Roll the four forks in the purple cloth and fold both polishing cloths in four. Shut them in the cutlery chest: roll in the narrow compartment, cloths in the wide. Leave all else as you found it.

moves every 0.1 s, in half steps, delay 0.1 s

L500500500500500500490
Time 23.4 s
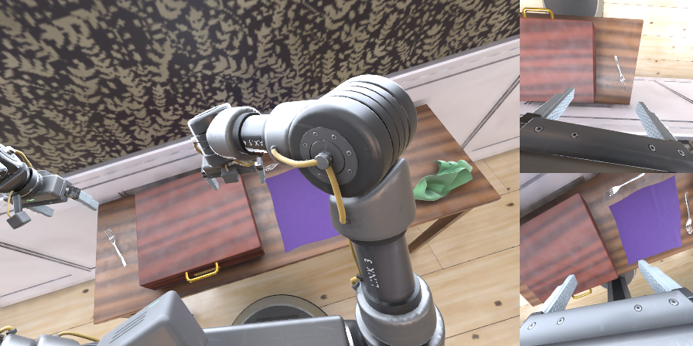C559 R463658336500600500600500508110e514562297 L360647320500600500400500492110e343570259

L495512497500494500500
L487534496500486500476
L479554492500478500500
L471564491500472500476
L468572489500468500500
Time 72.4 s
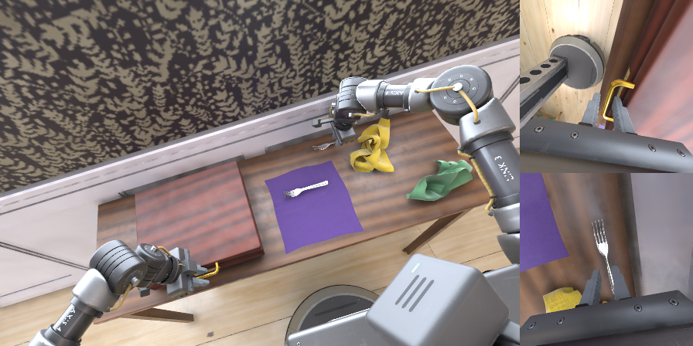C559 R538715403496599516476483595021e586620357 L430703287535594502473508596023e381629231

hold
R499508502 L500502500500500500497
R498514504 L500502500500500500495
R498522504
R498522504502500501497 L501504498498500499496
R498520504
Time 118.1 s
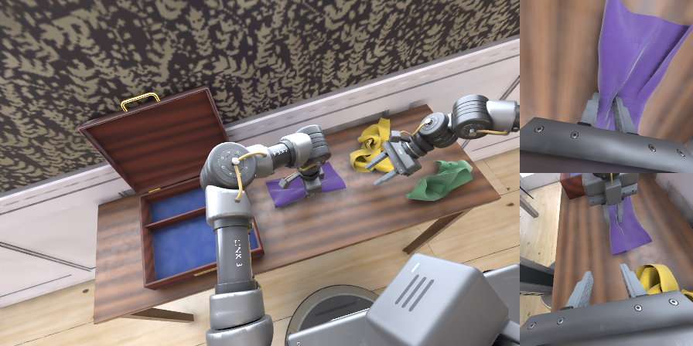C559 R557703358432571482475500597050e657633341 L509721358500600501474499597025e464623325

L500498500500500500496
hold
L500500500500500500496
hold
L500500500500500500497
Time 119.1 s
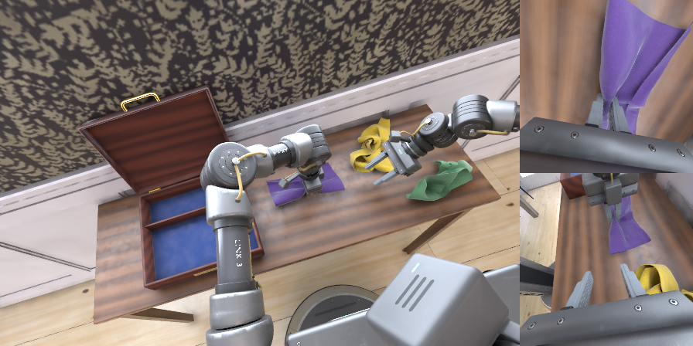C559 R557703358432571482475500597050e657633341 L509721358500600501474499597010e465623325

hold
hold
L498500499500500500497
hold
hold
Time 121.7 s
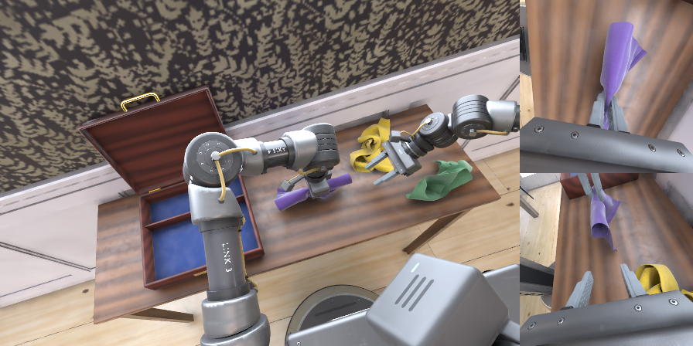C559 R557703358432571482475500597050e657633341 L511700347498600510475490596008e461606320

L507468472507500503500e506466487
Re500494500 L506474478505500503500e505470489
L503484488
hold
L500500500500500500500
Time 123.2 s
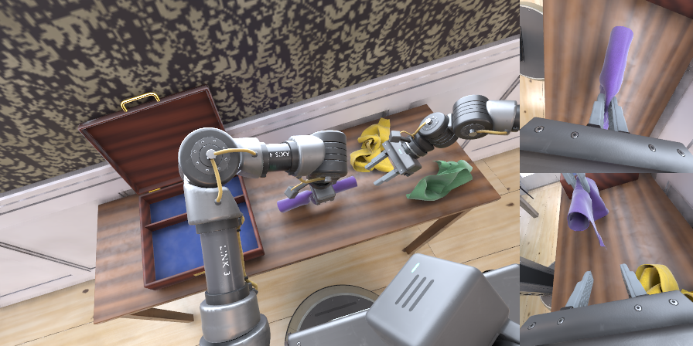C559 R557703358432571482475500597050e657633341 L513694343496599514475486596008e462601318

hold
hold
L498504504506500501500
L498512508513500502500
L497518512516500503500
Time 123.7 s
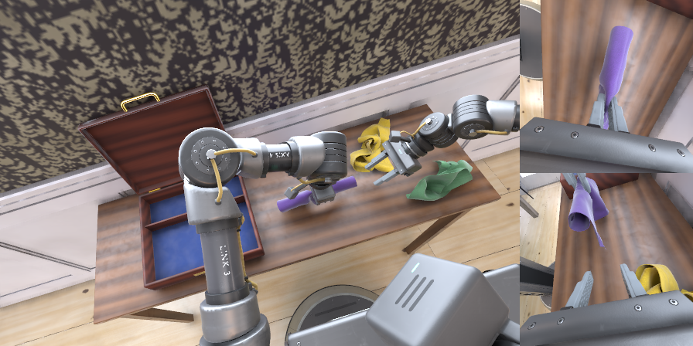C559 R557703358432571482475500597050e657633341 L512695344496598518475482595008e462601318

L495520515518500504500
L495520520520500505500
L494522522520500505500
L492524525522500506500
L493524528522500506500
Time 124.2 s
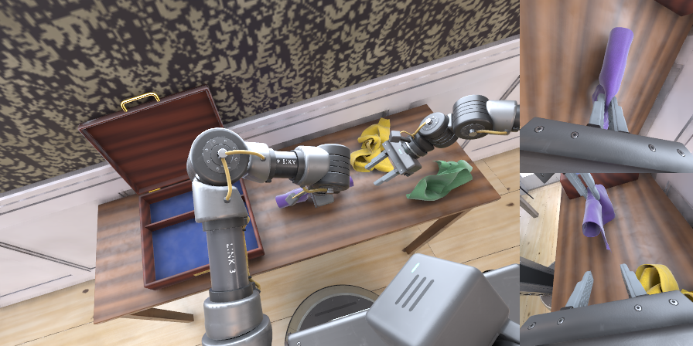C559 R557703358432571482475500597050e657633341 L511701349492594534476465591008e465605320

L492524530522500506500
L492524530522500506500
L492524530522500506500
L492522530522502506500
L492522531522500506500
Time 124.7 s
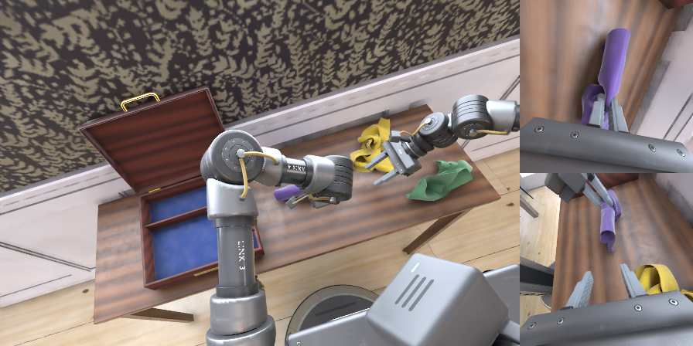C559 R557703358432571482475500597050e657633341 L509707357487586550478448583008e471610322

L492522531524500505500e528520507
L492522530522500504500
L494522526520500505500
L492518525520500505500
L493518523520500505500
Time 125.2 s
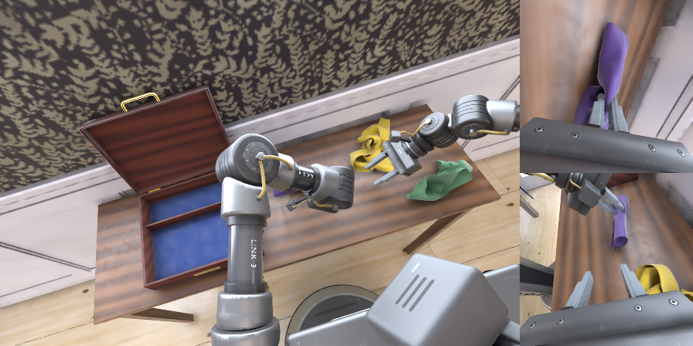C559 R557703358432571482475500597050e657633341 L507713364483574565481433572008e477617324

L493518523518500504500
L496516522515500505500
L496514518513500504500
L496510513512500503500
L497506507
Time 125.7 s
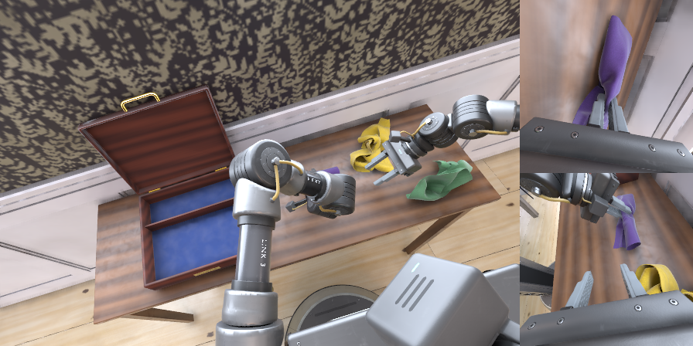C559 R557703358432571482475500597050e657633341 L506717369481565574484424563008e482624325

hold
hold
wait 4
L499500502
hold
hold
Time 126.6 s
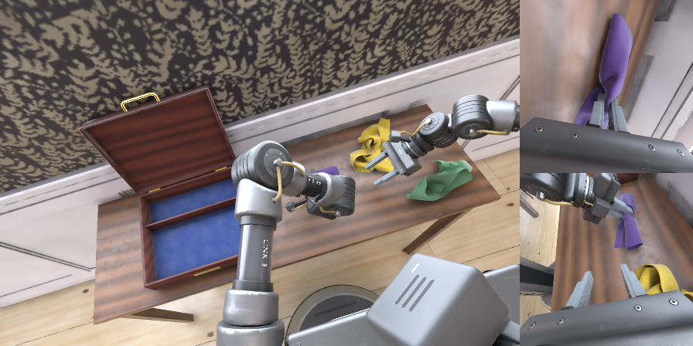C559 R557703358432571482475500597050e657633341 L505717370480564574484423562008e482624325

hold
hold
hold
hold
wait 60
L500488496495500497500
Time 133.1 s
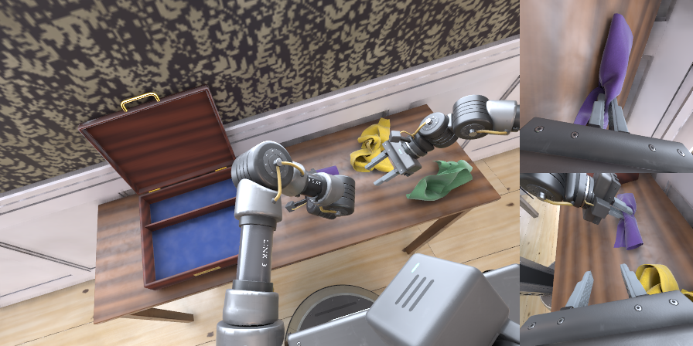C559 R557703358432571482475500597050e657633341 L505717370480564574484423562008e482624325

L502476492487500496500
L501466489478500494500
L502464487476500495500
L502460486476500495500e461448488
L502458486477500493500e467450486
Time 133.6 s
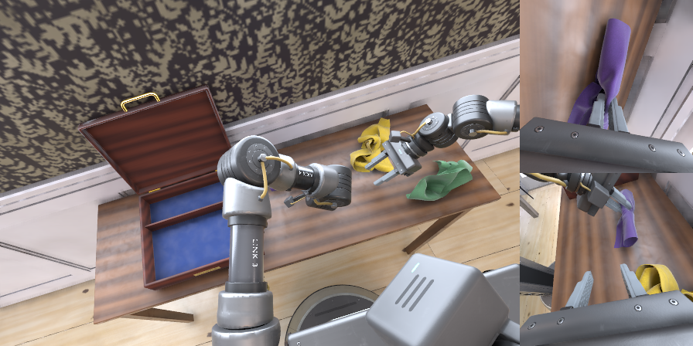C559 R557703358432571482475500597050e657633341 L506711368483575564481434572008e474614324

L502454483477500493500
L499450479477500493500
L492446474477500493500
L487442472477500493500
L482440467478500496500
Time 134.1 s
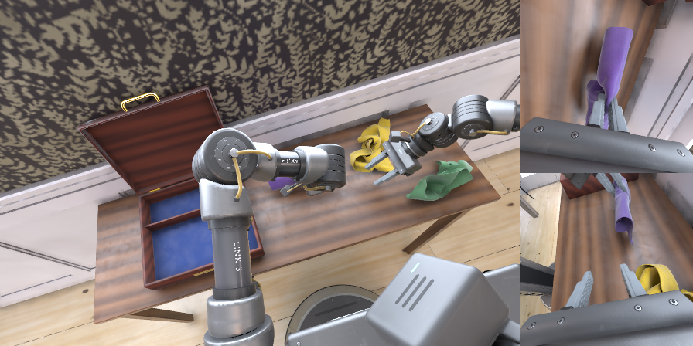C559 R557703358432571482475500597050e657633341 L505699362488587548478451584008e464603319

L478440467478500496500
L474444466478500496500
L470450466480500495500e455460469
L468458465482500496500
L467464467484500497500
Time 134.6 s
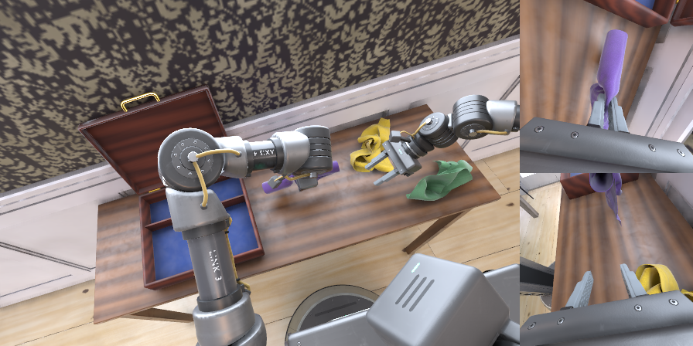C559 R557703358432571482475500597050e657633341 L499685354492595531476468592008e453592312

L465474468486500498500
L459480469488498497500
L455484469488498497500
L447484468488500497500
L442486468490500497500
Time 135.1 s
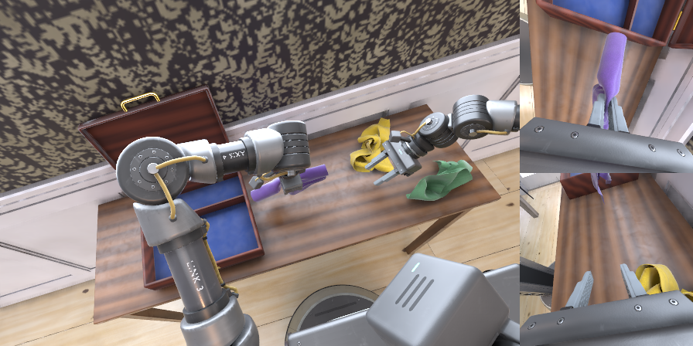C559 R557703358432571482475500597050e657633341 L490679346495598520475479595008e440590305

L439486466492498498500
L435488464492498498500e443492462
L432490465492500498500e443492457
L431490467492500498500
L431492467492498498500
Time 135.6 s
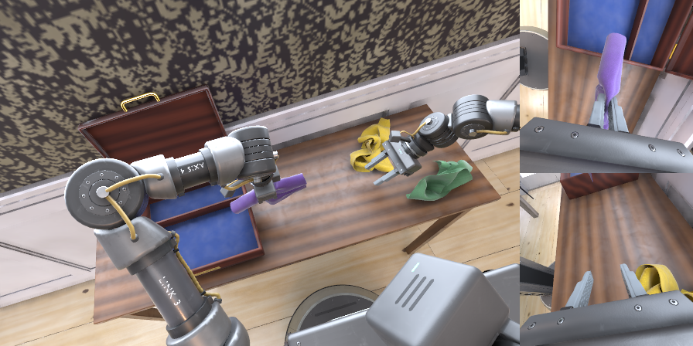C559 R557703358432571482475500597050e657633341 L474676337497599513474486596008e425589295

L433494468494498499500
L433498468496500500500
L431500469496500500500e454500452
L431500469e460488445
L431500469497500501500e461492443
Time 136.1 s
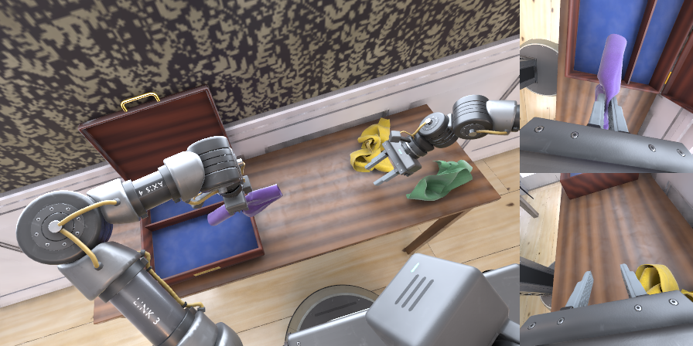C559 R557703358432571482475500597050e657633341 L457675329498600509473491596008e412589283

L429504468497500501500e455506445
L427508467496500498500e454516447
L428508470
L430510471497500501500
L434512475
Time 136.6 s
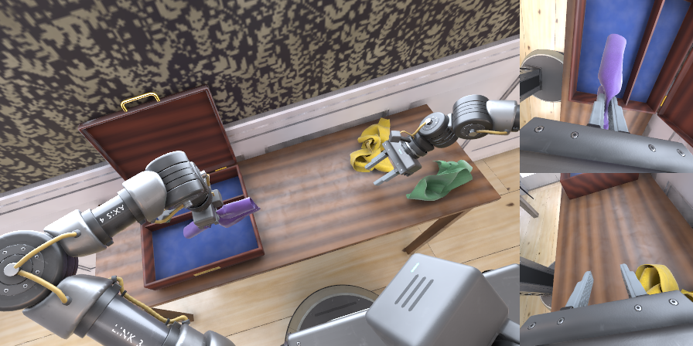C559 R557703358432571482475500597050e657633341 L439677321499600507474493596008e401593269

L443514479
L451518483
L460534487
L465552490
L472564493
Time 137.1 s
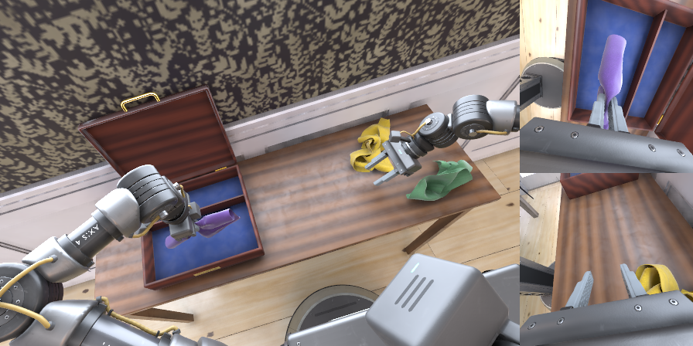C559 R557703358432571482475500597050e657633341 L426683317499600506474494596008e394600263

L478562494
L488540497
hold
hold
hold
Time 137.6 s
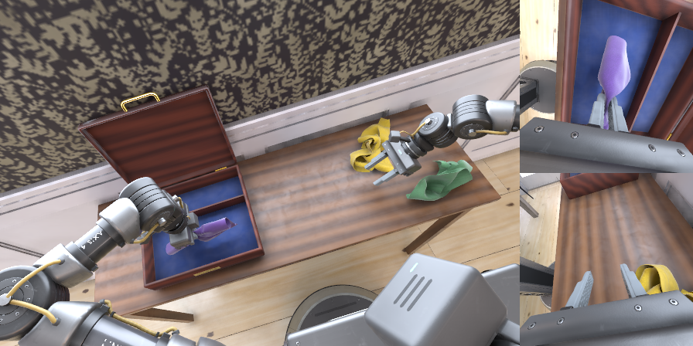C559 R557703358432571482475500597050e657633341 L422694316498600506474494596008e392606263

hold
hold
hold
hold
hold
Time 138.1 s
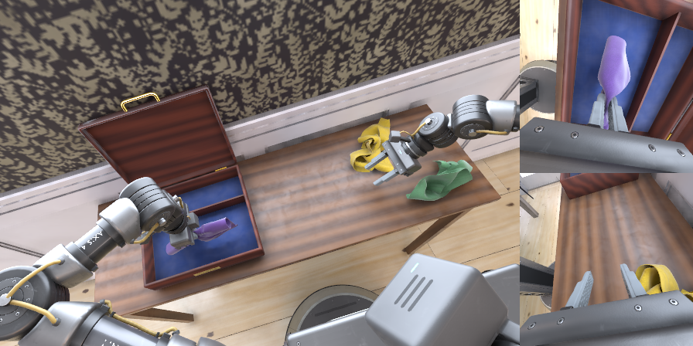C559 R557703358432571482475500597050e657633341 L422693316498600506474494596008e392606263

hold
hold
hold
hold
L497506512
L494512526
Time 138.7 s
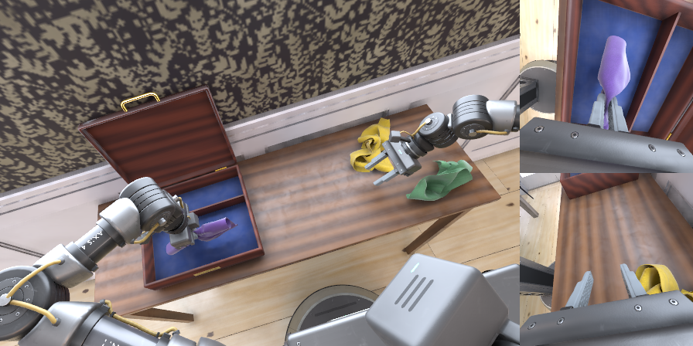C559 R557703358432571482475500597050e657633341 L422694316498600506473494596008e392606264

L491516538
L490516544
L488516543
L489514541
L491512542500500500500
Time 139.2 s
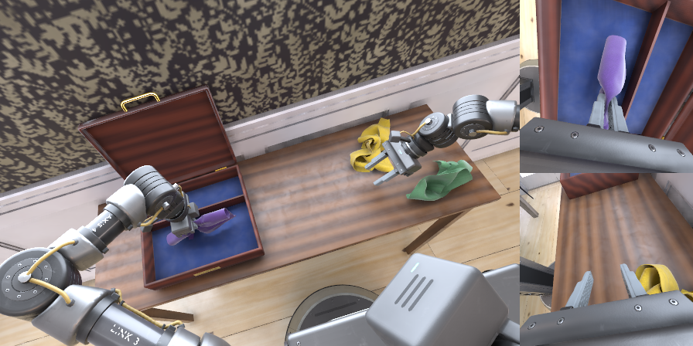C559 R557703358432571482475500597050e657633341 L419698327498600506474494596008e394608271

L491510542
L489508541
L490506540
L490504540
L490504540e519498529
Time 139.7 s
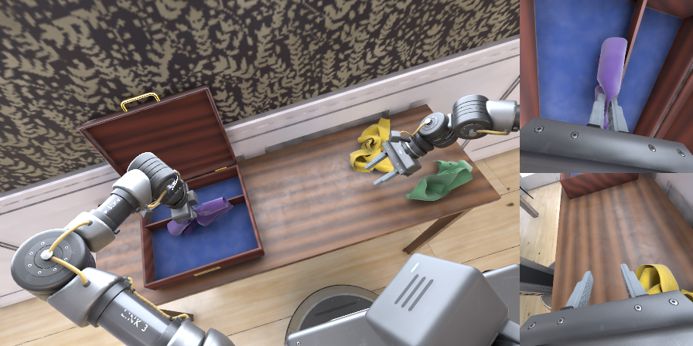C559 R557703358432571482475500597050e657633341 L416700337499600505473495596008e398610279

L490506540
L491504542
L489504541
L490504540502500501497
L491504533
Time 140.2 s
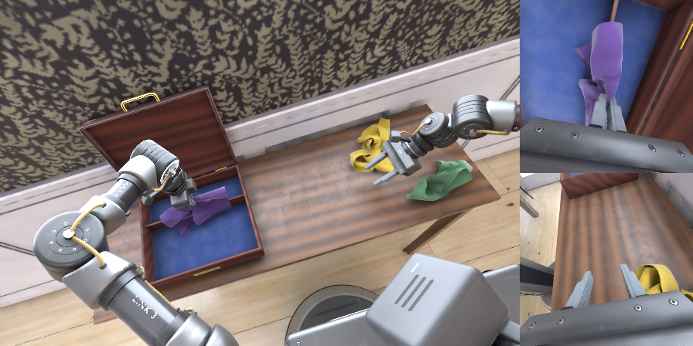C559 R557703358432571482475500597050e657633341 L414702347499600505473494596005e403610287

L493502528
L497500516500500500505
hold
hold
hold
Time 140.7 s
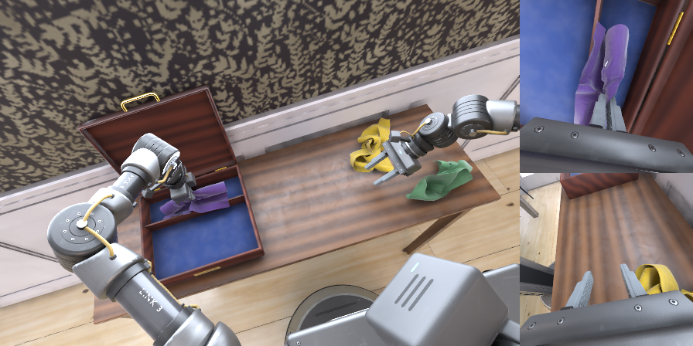C559 R557703358432571482475500597050e657633341 L413702351499600506473494596005e405611290

hold
hold
hold
hold
hold
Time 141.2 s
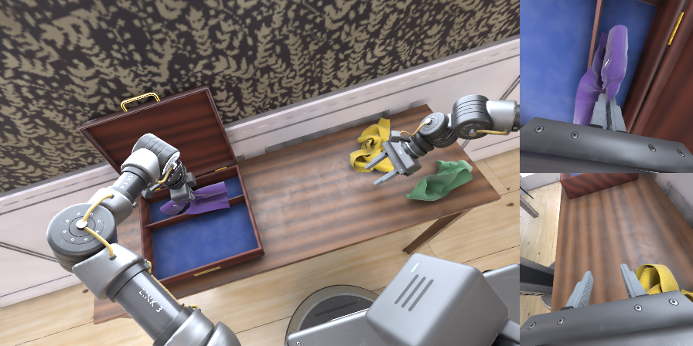C559 R557703358432571482475500597050e657633341 L413702351499600506473494596005e405611290

hold
hold
hold
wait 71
L501506498
L499512497
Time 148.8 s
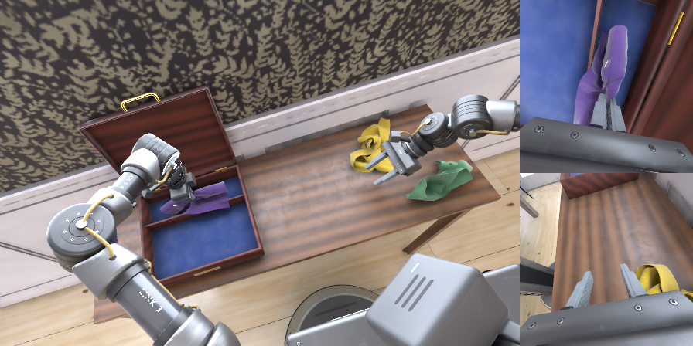C559 R557703358432571482475500597050e657633341 L413702351499600506473494596005e405611290

L500518496
L500520496
L503524495
L502524496
L501524498
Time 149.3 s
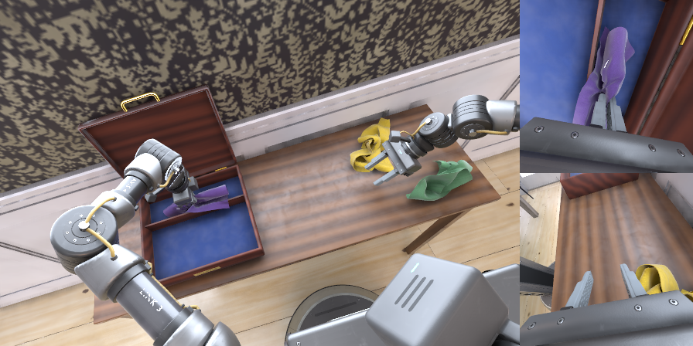C559 R557703358432571482475500597050e657633341 L413708350499600505473494596005e404615290

L499524497e493526501
L499524497e491530500
L501522498e490530497
L500522500502500501500e496518500
L500520500504500500500e495514497
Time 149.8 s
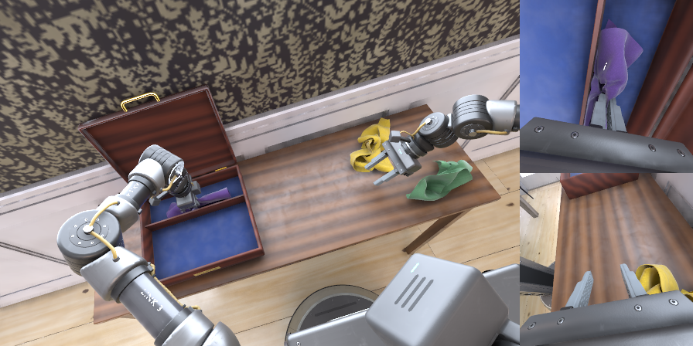C559 R557703358432571482475500597050e657633341 L413714349498600506473494596005e402621290

L500516500504500500500
L501514498504500500500
hold
L500506500502500501500
L500504500
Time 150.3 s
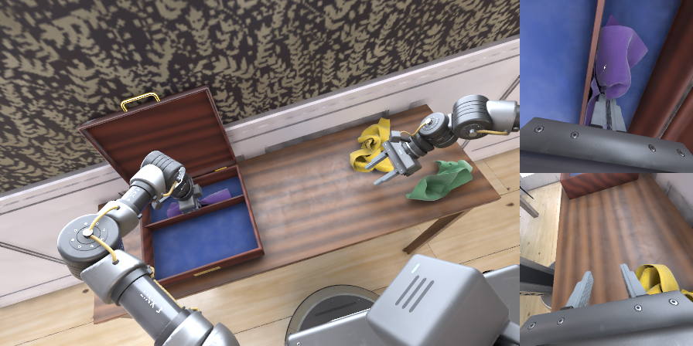C559 R557702358432571482475500597050e657633341 L413716349498600509473491596005e401622289

hold
hold
hold
hold
hold
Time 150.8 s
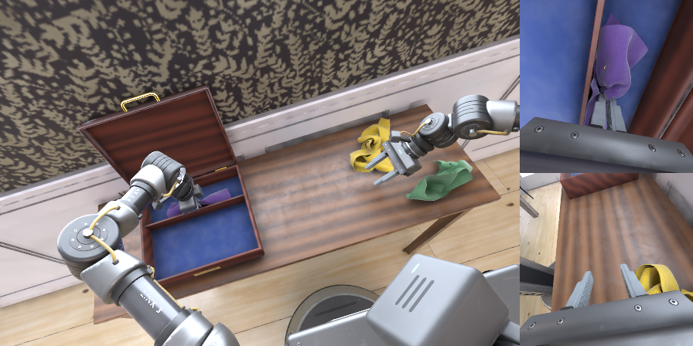C559 R557703358432571482475500597050e657633341 L413716349498600509473490596005e401623289

hold
hold
hold
hold
hold
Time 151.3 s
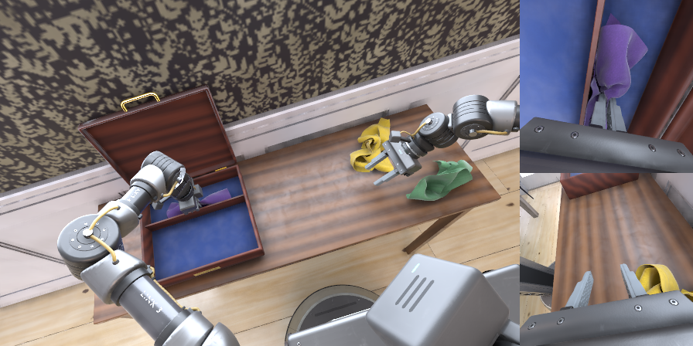C559 R557703358432571482475500597050e657633341 L413717349498600509473491596005e401623289

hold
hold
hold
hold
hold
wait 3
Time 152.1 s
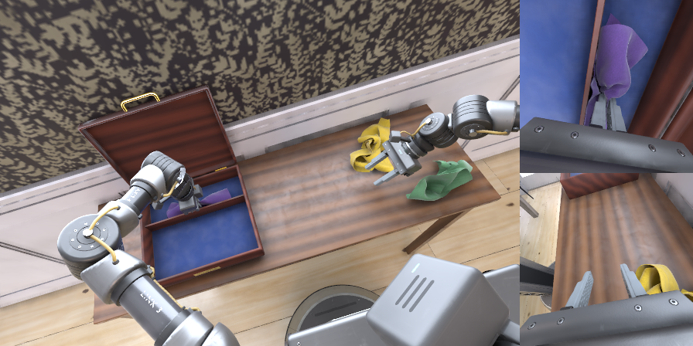C559 R557703358432571482475500597050e657633341 L413717349498600509473491596005e401623289

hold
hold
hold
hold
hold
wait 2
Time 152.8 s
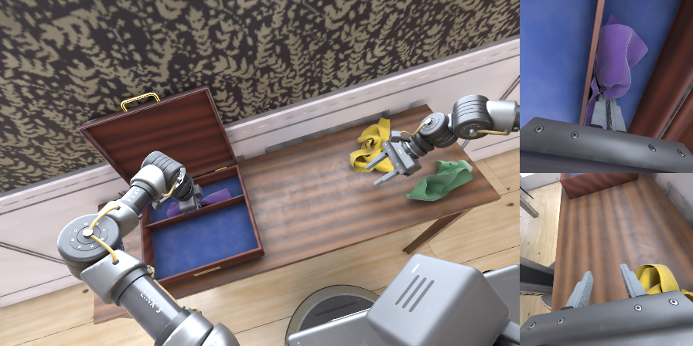C559 R557703358432571482475500597050e657633341 L413717349498600509473491596005e401623289

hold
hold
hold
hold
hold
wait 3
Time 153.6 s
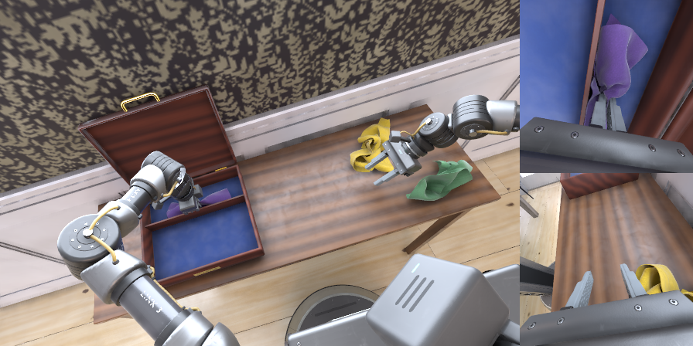C559 R557703358432571482475500597050e657633341 L413717349498600509473491596005e401623289

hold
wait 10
L498502504500500500510
L499500506500500500517
L498498508
L499492506500500500503
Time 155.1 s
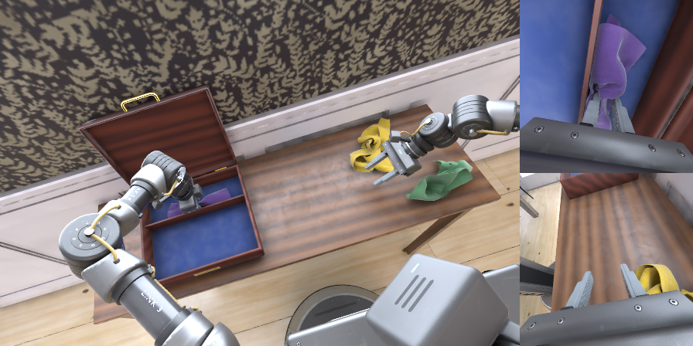C559 R557703358432571482475500597050e657633341 L413717350498600509473491596022e401623290

L498480504
L498468504
L499454502
L502446501
L511446501
